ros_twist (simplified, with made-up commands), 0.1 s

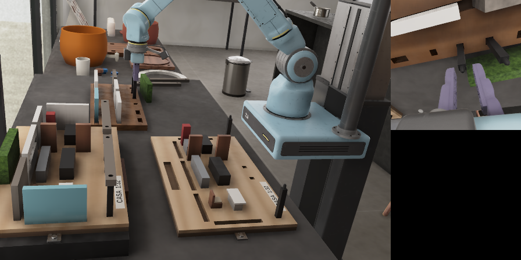R 575 -134 100, 0 0 -100, -1 -100 0, 22. Base. Camera 719 1223 508, -24 -89 -40, -97 22 11

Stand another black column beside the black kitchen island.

twist: {linear: {x: -0.001, y: -0.004, z: -0.088}, angular: {x: 0.00, y: 0.00, z: 0.00}}
gripper: {position: 0.022}
cmd_vel: {linear: {x: 0.000, y: 0.000}, angular: {z: 0.00}}
